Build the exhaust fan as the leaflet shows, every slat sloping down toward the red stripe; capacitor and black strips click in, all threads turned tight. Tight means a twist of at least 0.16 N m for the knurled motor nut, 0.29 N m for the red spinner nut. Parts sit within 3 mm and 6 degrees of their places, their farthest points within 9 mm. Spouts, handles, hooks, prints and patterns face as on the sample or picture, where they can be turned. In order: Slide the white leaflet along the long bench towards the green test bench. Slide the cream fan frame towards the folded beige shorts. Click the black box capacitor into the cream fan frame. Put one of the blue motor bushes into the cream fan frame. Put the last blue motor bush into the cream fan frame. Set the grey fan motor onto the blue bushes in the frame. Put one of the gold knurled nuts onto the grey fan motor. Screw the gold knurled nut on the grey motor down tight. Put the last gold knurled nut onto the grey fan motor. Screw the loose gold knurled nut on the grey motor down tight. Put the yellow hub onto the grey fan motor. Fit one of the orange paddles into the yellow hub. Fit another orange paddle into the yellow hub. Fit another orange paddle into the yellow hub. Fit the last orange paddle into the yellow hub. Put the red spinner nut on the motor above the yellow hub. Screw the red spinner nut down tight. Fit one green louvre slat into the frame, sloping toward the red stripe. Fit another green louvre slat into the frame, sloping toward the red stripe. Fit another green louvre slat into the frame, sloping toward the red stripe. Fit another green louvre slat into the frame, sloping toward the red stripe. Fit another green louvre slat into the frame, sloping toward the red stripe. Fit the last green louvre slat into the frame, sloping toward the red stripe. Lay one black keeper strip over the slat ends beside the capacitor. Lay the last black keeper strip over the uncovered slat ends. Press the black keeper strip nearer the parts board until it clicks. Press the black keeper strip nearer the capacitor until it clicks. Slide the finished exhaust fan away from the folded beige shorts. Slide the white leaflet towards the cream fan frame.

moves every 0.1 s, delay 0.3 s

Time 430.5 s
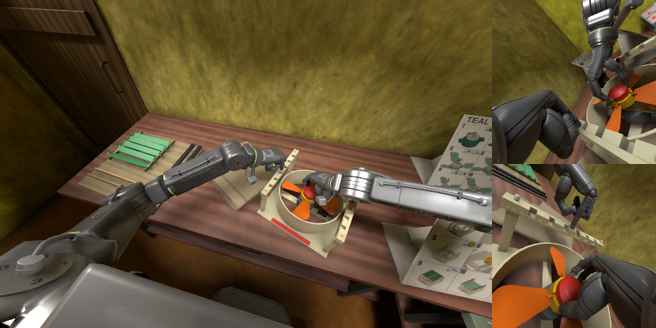C549 R555631329500600502477498597039t512513605i521564605m502565605r492534551l482533546e615561262 L529620346541590515416544468000t517463568i514457605m505464563r492466555l481467550e425603303 E514549

R499500500500536500500e480500525
R499500500500536500500e478490528
R498500500500536500500t504547478r500501499l500501499e471472535
R499500500500530499500t501526493i498486497m502486496e470464534
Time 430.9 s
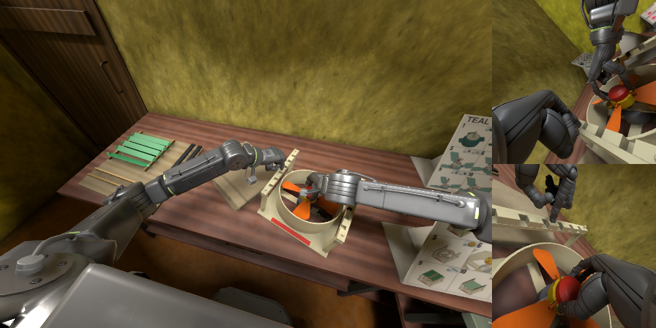C549 R555631330500600502513497599039t513512605i521564605m502564605r492534549l482534544e612564267 L529620346541590515416544468000t517463568i514457605m505464563r492466555l481467550e425603303 E514549

R499499500500520499500t501500500i500499500m500499500r500499500l500499500e476469524
Rt502499500i500501500m499500500r500499501l500499501e485477514 Li499502499
R500500499t502499500i500502500m499501500
R500500499499488500500t501499500i500502500m500501500e503486497
